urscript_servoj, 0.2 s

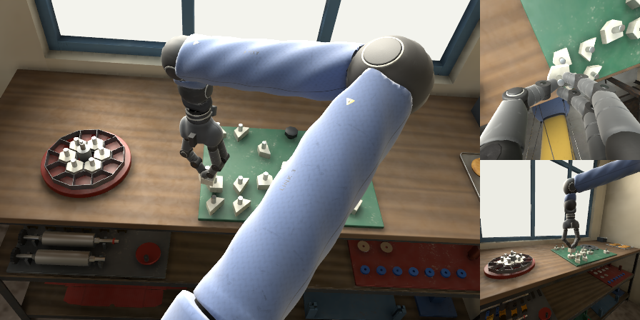R joints 120 32 -125 108 -73 18 -92, 729 -223 123, -4 -11 -99, -32 -94 12, 1, tips 0 -15 176, 15 13 178, -15 4 176. Torso joints 598. Base. Camera -3 -320 986, 67 1 -74, 9 -99 7
servoj([2.0951, 0.5672, -2.1755, 1.8889, -1.2768, 0.3219, -1.6019])
rq_move(254)
set_thumb([0.000, -0.015, 0.176])
set_index([0.015, 0.013, 0.178])
set_middle([-0.015, 0.004, 0.176])
set_torso([0.598])
set_base([0.000, 0.000, 0.0000])

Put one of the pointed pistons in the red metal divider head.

servoj([2.0647, 0.4654, -2.1294, 1.8434, -1.2733, 0.3510, -1.4996])
rq_move(255)
set_thumb([0.000, -0.009, 0.174])
set_index([0.015, 0.005, 0.175])
set_torso([0.597])
set_base([0.000, 0.000, 0.0002])
